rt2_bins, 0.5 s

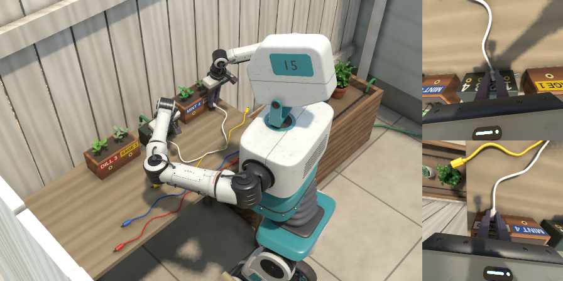R 538 -300 45, 16 1 -99, 21 98 5, 14. L 594 -9 47, 31 -18 -93, 21 97 -12, 14. Base. Camera -405 1078 1511, 40 -57 -71, -83 -55 -2

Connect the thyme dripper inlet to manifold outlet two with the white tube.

0 128 128 128 127 122 128 202 128 128 128 128 128 128 255 128 128 128
